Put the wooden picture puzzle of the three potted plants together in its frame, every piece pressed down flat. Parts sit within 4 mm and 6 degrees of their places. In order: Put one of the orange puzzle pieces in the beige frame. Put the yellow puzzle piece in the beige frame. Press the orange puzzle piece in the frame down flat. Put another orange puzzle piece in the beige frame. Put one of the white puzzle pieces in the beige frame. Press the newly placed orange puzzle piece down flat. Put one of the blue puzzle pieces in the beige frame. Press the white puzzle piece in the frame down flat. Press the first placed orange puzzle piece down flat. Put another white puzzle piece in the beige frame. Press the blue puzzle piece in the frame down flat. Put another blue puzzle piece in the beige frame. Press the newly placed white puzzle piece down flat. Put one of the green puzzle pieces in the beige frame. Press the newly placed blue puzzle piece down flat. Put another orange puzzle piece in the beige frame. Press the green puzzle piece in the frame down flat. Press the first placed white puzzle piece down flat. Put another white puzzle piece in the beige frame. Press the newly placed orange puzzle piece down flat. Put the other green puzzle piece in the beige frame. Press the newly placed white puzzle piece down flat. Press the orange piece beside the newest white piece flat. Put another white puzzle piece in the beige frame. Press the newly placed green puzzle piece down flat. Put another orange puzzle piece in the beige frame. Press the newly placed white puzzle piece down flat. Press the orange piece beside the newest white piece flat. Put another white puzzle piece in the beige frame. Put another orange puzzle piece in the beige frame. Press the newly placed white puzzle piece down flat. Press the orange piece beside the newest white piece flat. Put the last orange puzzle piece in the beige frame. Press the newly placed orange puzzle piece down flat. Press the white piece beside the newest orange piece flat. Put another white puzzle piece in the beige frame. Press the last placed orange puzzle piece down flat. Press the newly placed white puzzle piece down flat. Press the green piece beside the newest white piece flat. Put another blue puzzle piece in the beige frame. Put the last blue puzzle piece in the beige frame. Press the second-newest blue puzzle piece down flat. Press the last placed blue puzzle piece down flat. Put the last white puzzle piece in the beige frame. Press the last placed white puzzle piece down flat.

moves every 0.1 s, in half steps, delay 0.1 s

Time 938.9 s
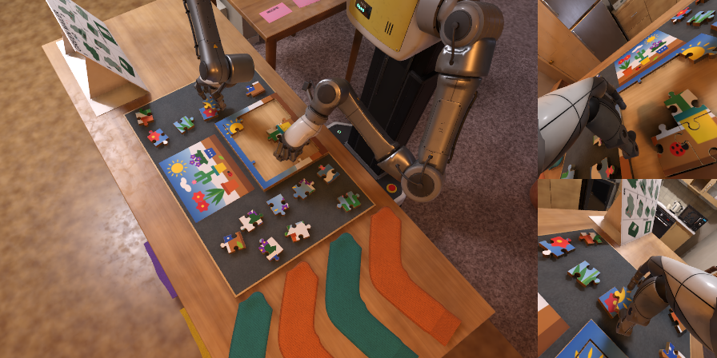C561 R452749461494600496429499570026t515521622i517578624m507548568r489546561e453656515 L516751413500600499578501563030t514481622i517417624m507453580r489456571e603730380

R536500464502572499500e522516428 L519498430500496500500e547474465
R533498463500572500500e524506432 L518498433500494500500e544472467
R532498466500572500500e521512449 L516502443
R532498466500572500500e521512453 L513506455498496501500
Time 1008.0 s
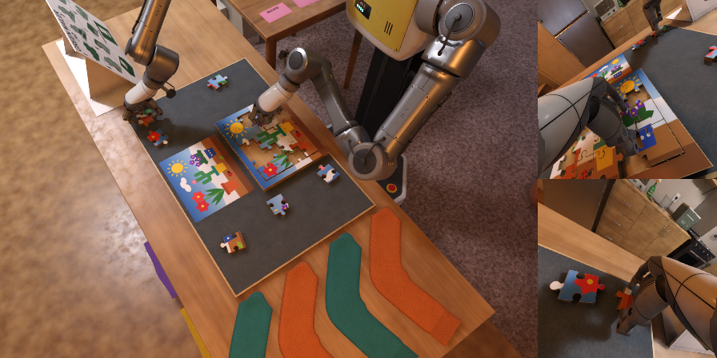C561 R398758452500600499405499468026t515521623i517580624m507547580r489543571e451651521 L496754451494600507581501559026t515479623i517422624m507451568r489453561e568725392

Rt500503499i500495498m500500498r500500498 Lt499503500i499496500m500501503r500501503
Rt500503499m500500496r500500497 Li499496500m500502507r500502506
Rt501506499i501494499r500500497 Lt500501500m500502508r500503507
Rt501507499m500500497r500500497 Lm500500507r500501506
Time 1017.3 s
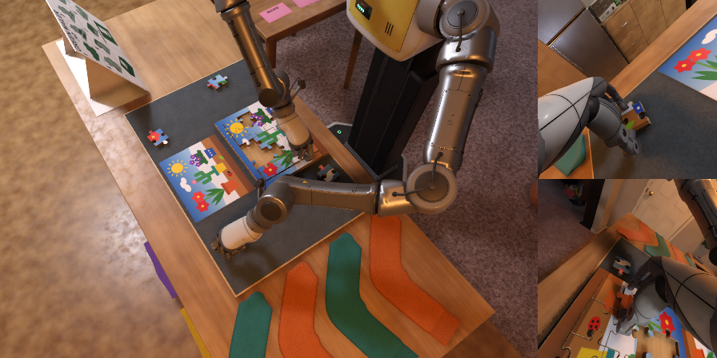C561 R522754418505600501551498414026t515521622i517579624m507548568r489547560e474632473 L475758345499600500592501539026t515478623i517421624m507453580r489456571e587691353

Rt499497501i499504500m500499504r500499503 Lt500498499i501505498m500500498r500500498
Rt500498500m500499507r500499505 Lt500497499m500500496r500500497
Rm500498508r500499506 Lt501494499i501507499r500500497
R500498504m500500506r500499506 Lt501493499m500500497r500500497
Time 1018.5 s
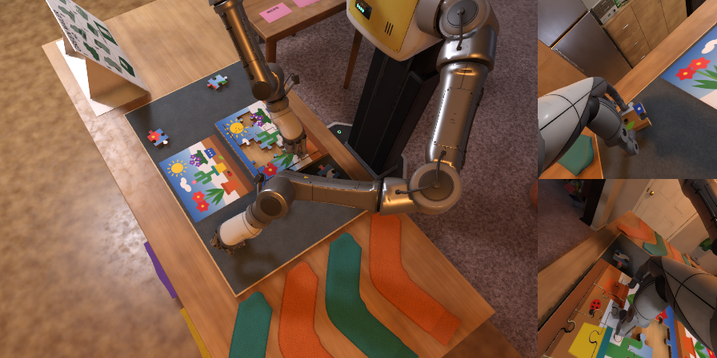C561 R516753422501600499552498415030t514519622i516583624m507547580r489543571e470632479 L475751345499600499592501539026t515479622i517422624m507452570r489455562e587687351

hold
hold
hold
hold
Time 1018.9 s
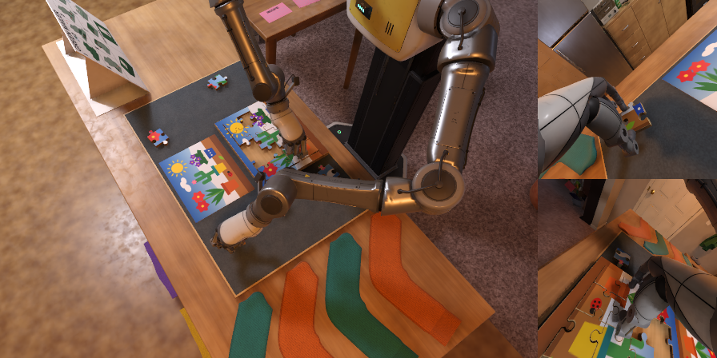C561 R516754422500600499552499415030t514518622i516582623m507547580r489543571e470633478 L475750344499600500592501539026t515479622i517422624m507451568r489454561e588686351

R502496504
R500486504500502500500
R492480511500510500500
R484478521500522500500
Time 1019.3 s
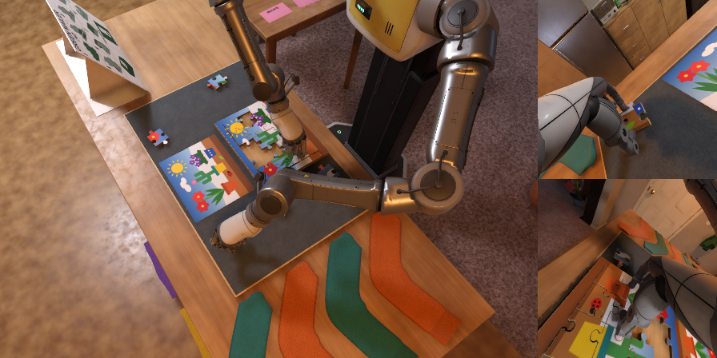C561 R516753422500600499552499414030t514519622i516583624m507547580r489543571e470632479 L475750345499600500592501539026t515479622i517422624m507451568r489454561e587686351

R471488537500540500500e441546588
R460496549500556500500e430576618
R449500559500568500500
R443498564500574500500
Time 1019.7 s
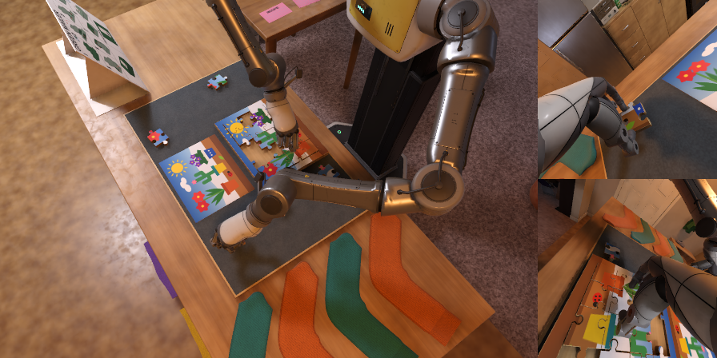C561 R511751428500600500528500404030t514519622i516583624m507547580r489543571e459640495 L475750345499600500592501539026t515479622i517422624m507451568r489454561e588686351

R443498564500578500500
R443498564500578500500
R443500564501578502500
R443500564501578502500 L503498505
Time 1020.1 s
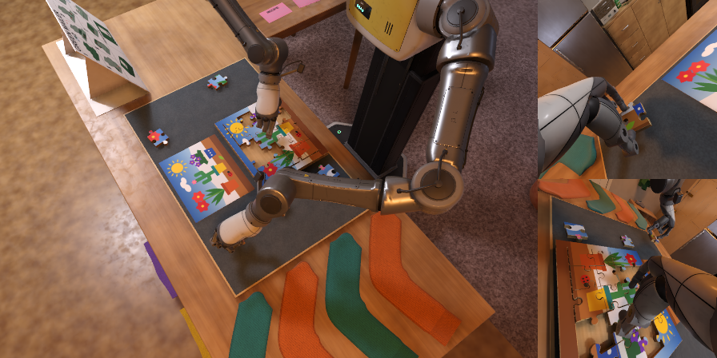C561 R499750440501600500476500403030t514519622i516583624m507547580r489543571e452656519 L475750345499600500592501539026t515479622i517422624m507451568r489454561e588686351

R443500564501578502500 L507496519503500501500
R443500564501578502500 L513496538504498503500
R443500564501580502500 L523496569504496503500e514514502
R445500564502580504500 L533498597504494503500e518524504
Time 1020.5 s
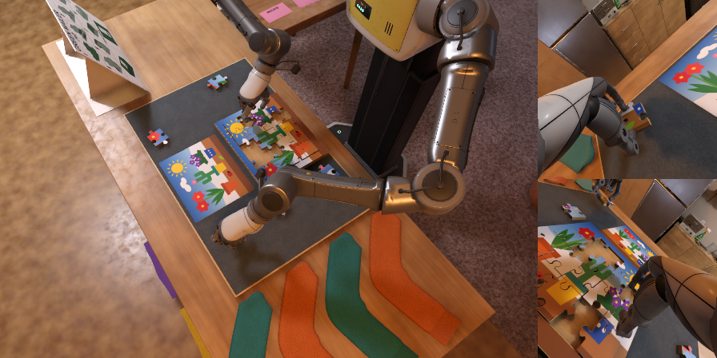C561 R487750453501600499428500430030t514519622i516583624m507547580r489543571e451664531 L476749348498600501592501540026t515479622i517422624m507451568r489454561e589687351

R445500564502578504500 L540498619504492503500e516534510
R442500563501578502500 L543500631503492501500e508542516
R442500563501578502500 L543500635502492499500e498546523
R442502563503580501500 L543500635502492499500e488548529
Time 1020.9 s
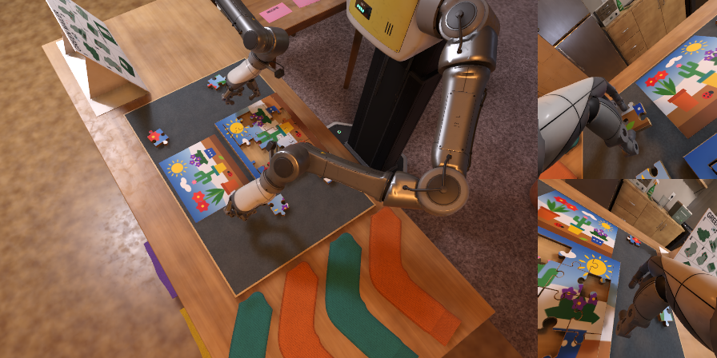C561 R475750466500600499402500478030t514519622i516583624m507547580r489543571e452669538 L483749370496600503590503544026t515479622i517422624m507451568r489454561e593693352

R442500563503578501500e502506517 L544500637502492499500e479550535
R442500563503578501500e499488512 L544500637499492498500e471552539
R442498563501578502500e496472506 L544500637499492498500e462554548
R445500559501576502500e496474506 L544500637501492497500e454558556
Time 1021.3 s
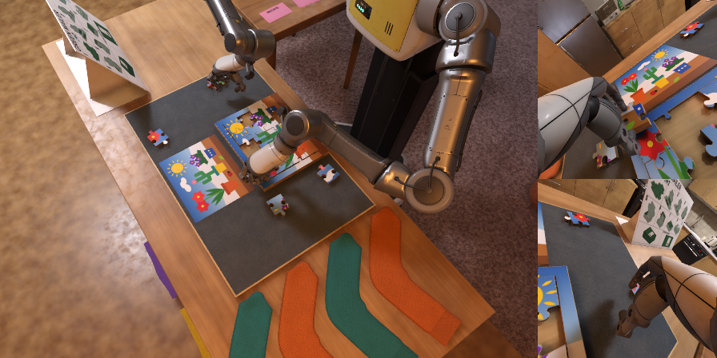C561 R463751479500600500406500533030t514519622i516583624m507547580r489543571e453670543 L492749397495600503587503550026t515479622i517422624m507451568r489454561e591704359

R454502550501566502500e499490512 L544502637501492497500e450560565
R462506539502552499500 L544500637499492498500e446560576
R475512526502534499500 L544500637499492498500e445560586
R487518518500520500500 L544500632499494498500e447556591
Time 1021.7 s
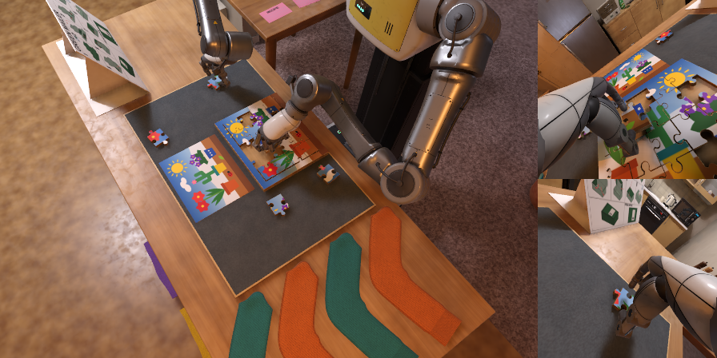C561 R453751490500600500430500572030t514519622i516583624m507547580r489543571e452667546 L501749424495600503584503555026t515479622i517422624m507451568r489454561e582716371

R496516506501508502500 L539500613499494498500e455546585
R500512500 L531500588e465534573
L521504559501496497500e479524551
R504502498500500500500 L513508536
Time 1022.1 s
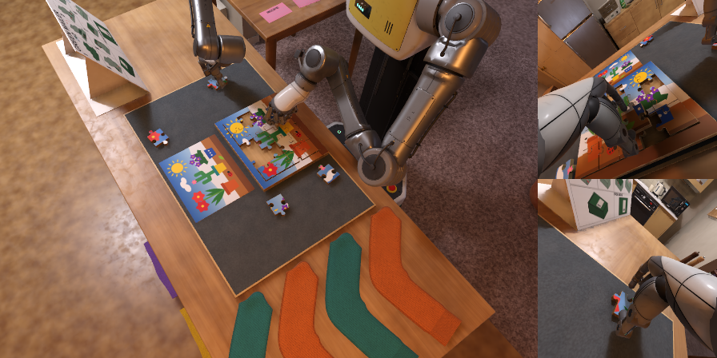C561 R450755492499600501437499578030t514519622i516583624m507547580r489543571e453669547 L508749447495600502581503559026t515479622i517422624m507451568r489454561e573726388

L508508516
L504508504
L503504501
hold
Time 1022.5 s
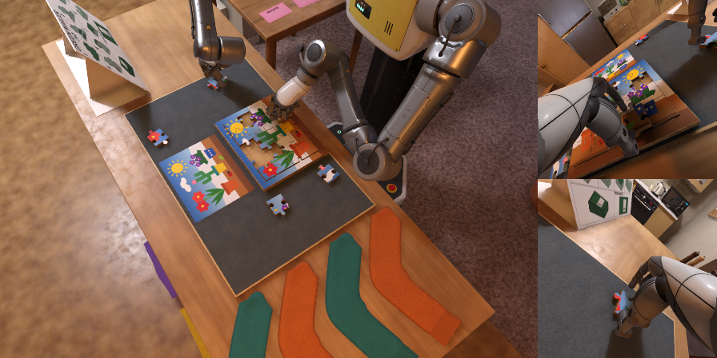C561 R450755492500600501437499578030t514519622i516583624m507547580r489543571e453669547 L509751452496600502580502560026t515479622i517422624m507451568r489454561e572728393

hold
hold
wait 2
R504496498 L504500496
R504496496
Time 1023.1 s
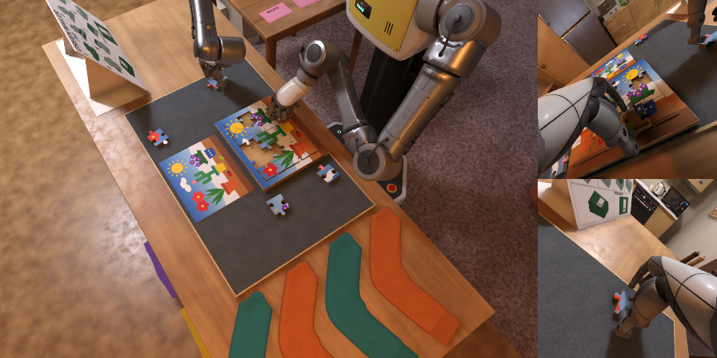C561 R450755492500600501437499578030t514519622i516583624m507547580r489543571e453669547 L509751452496600502580502559026t515479622i517422624m507451568r489454561e572728393

hold
hold
hold
R504506503 L502500499501500502500
R504514503 L502502499502500504500
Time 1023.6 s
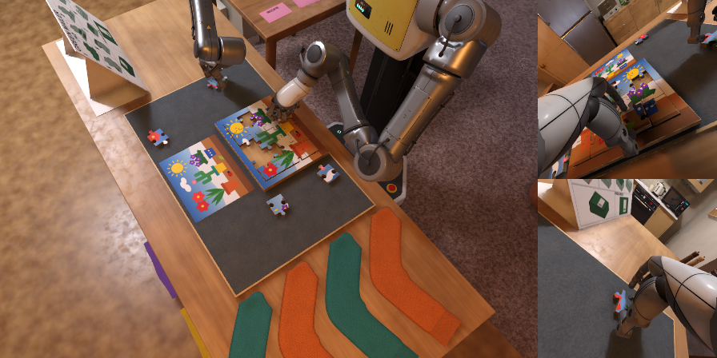C561 R451755491500600501437499578030t514519622i516583624m507547580r489543571e453669546 L510751452496600502580502559026t515479622i517422624m507451568r489454561e573728392

R505516502 L504506498502500504500
R504512500 L503510501
L503508501
L503504501
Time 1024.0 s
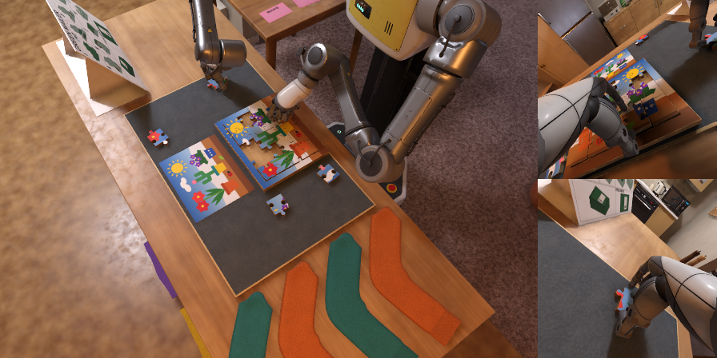C561 R451758492500600501437499578030t514519622i516583624m507547580r489543571e453671546 L509753452495600503580502559026t515479622i517422624m507451568r489454561e574728392

hold
hold
hold
Rt501503500i501497500 Lt501494499i501507498
Rt501505500i501495500 Lt500499500i500501500
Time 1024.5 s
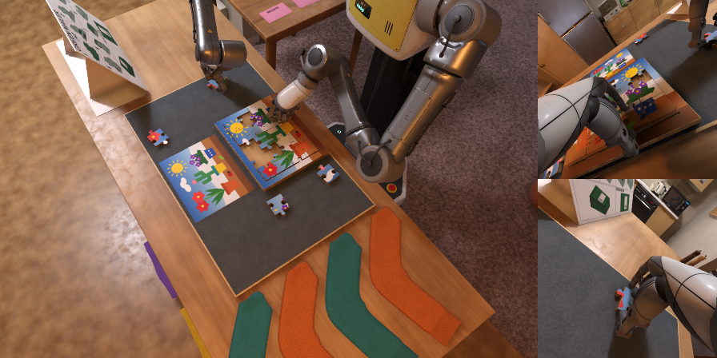C561 R451758492500600501437499578030t514519622i516583624m507547580r489543571e453671546 L510753452494600503580502559026t515479622i517422624m507451568r489454561e574728392

Lt500501500i500499500
Rt499500500i500498499
Rt500503499i501495498m500500499r500501499 Lt500502500i500498500
Rt500503499m500500497r500501497 Lt499503501i499495499m500501505r500502504
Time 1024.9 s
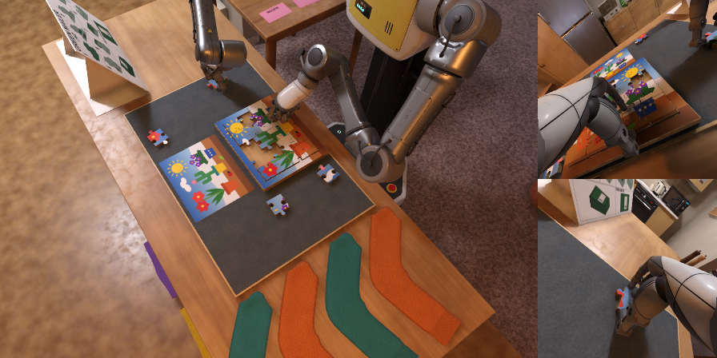C561 R451758492500600501437499578026t515521622i517580624m507547580r489543571e453671546 L510753452494600503580502559027t515480622i517421624m507451568r489454561e574728392

Rt500505499i500495499r500500497 Lt500502500m500500506r500501506
Rm500500497r500500497 Li500498500m500500506r500501506
R502498499 L504496500t500499499m500500506r500501506
R502496499t500505499m500500498 L506490504m500501505
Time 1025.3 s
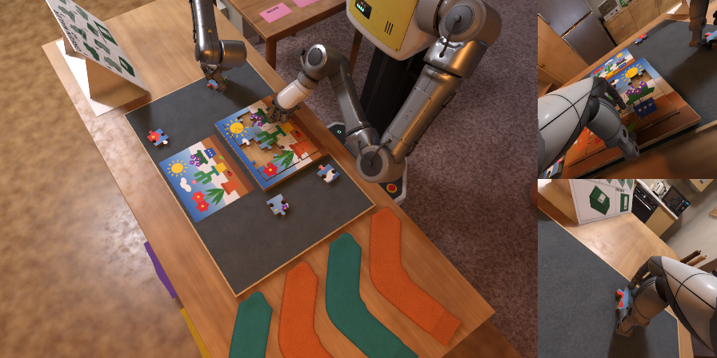C561 R451758492499600501437499578026t515521622i517579623m507547576r489544567e453671546 L510753452494600503580502559031t514482623i517417624m507452575r489455567e574728392

R502490499t500505499 L510486515499502498500m500501504r500501503e463474489
R503484501 L514490529497502495500e405418467
R503480501t500506499i501494499m500500499r500501499 L518496531494504492500e350350455
R502474499e496476496 L517504516494500492500e372358468
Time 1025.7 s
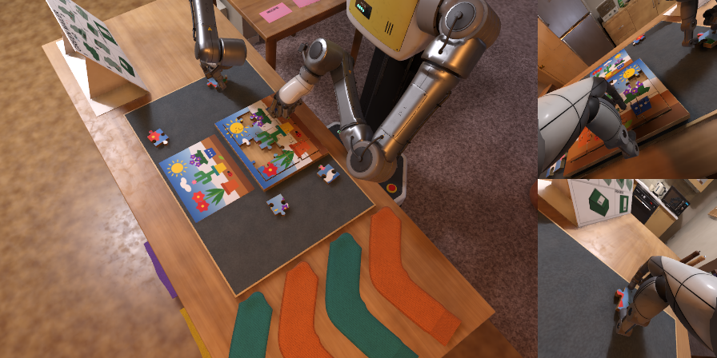C561 R451756492499600501437499578025t515521622i517579623m507547575r489544567e453670546 L512752456496600502581502559030t515481622i517417624m507453580r489457571e566722389

R502466499t500508499i501492498m500501498r500501498e493462490 L513510503e431416488
R504470500t500509499i501491498m500501498r500500498e494466492 L508512498498500496500e479472495
R506484499t500510498i501490497m500501497r500500498 L506510499e495492498
R504496498500502500500t501511498i502489497r500501498
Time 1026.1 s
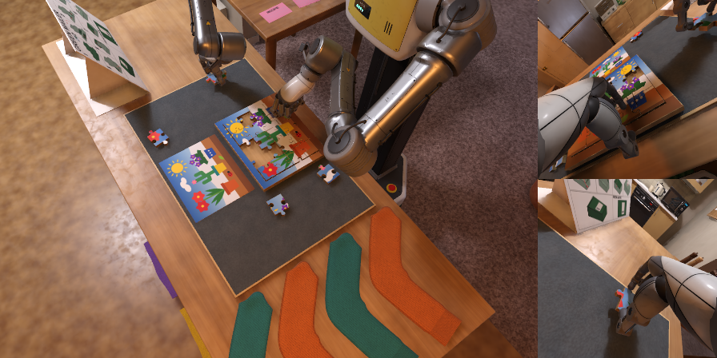C561 R451751492499600500437499578026t515522622i517579624m507548572r489545564e452664546 L513754457498600499581502558030t515481622i517417624m507453580r489457571e549704386

Rt501512497i502488496m500500498r500501498
Rt501512497i502487496m500500498r500501498
R503498501t501513497
Rt501513497m500500498r500500499
Rt501513497 L502494499i499500500
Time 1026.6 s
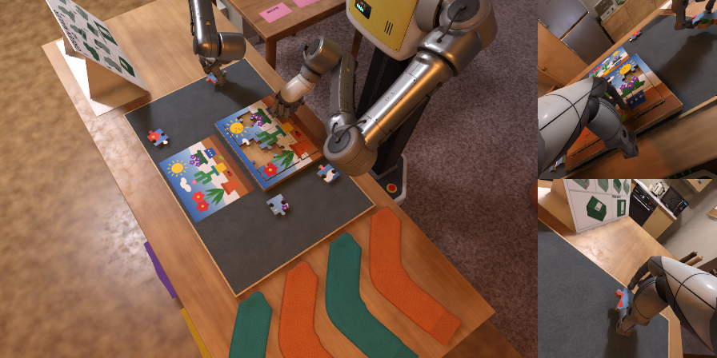C561 R451751492500600500438499578026t515522622i517579624m507548569r489546562e452664546 L513754457499600499581501558030t515481622i517418623m507453580r489457571e549704386

Rt501513497r500500499 L502486499
Rt501513497m500501500 L506480486
R502496499t501513497 L511480468500504500500
R510490488499500503500t501513497 L519486439500508500500
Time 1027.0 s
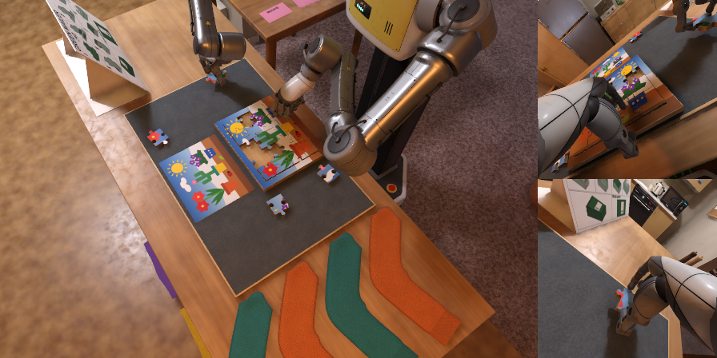C561 R451751492500600500438499578026t515522622i517579624m507548568r489546561e452664546 L514752456499600499581501558030t515481622i516417624m507453580r489457571e549703385

R520482472498500505500t501513497e496492466 L524492414502512499500e554448406
R537484448498502505500t501513497e493480428 L526494391502516499500e576428388
R550492426498502505500t501513497e494472391 L520490378500516500500e592416384
R561496407498504505500t501513497e503474364 L513488370500518500500e607406393
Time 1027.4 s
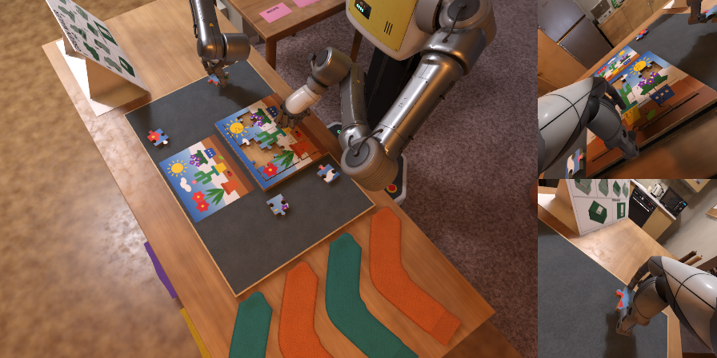C561 R454749487497600499438499579026t515522622i517579624m507549568r489546560e451662539 L517750441499600500586501551030t515481622i516417624m507453580r489457571e559694368

R566498400500504504500t501513497e513480357 L509486366500518500500e619400402
R569496396501504502500t501513497e525484358 L516484362500518500500e634398415
R569498396500504500500t501513497e534492367 L529484362500516500500e647400431
R569496396500504500500t501513497e544492373 L547484371502516499500e654406450
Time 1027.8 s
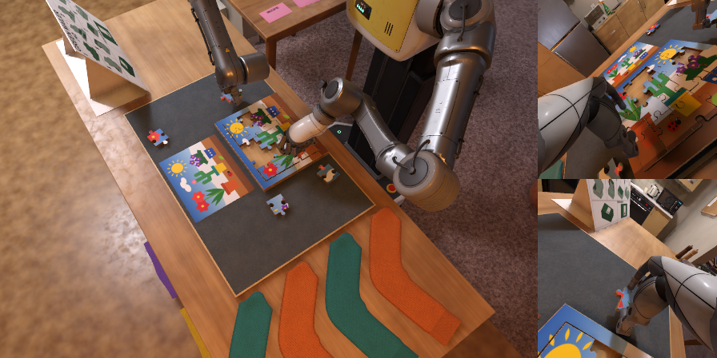C561 R467749467494600499440497580026t515522622i517579624m507549568r489546560e453658511 L520748413500600499592501540030t515481622i516417624m507453580r489457571e583674348

R569498396500504500500t501513497e552496380 L561484380502518499500e655414469
R569498396497504499500t501513497e555508392 L561486385500518500500e643418486
R568498399497504499500t501513497e560510401 L554486388500516500500e620422498
R566500400497504499500t501513497e569502401 L538488402500514500500e592436505
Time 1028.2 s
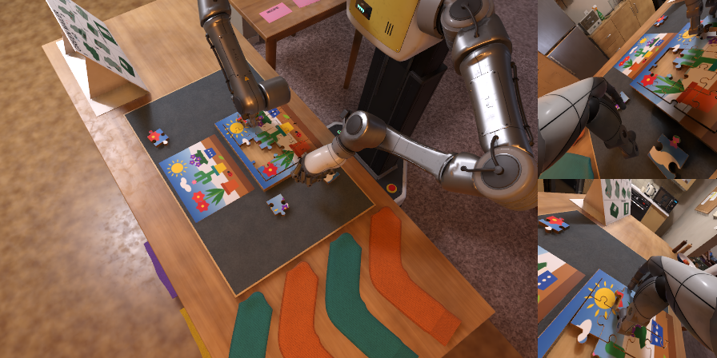C561 R481749445493600500443496582026t515522622i517579624m507549568r489546560e464657486 L530745388500600499596500528030t515481622i516417624m507453580r489457571e613656341

R562498402t501513497e574504407 L525488420503512501500e565452510
R554498412499502498500t501513497 L516492443500508500500
R546498430499502498500 L509494464500504500500
R531502455 L504496487500502500500
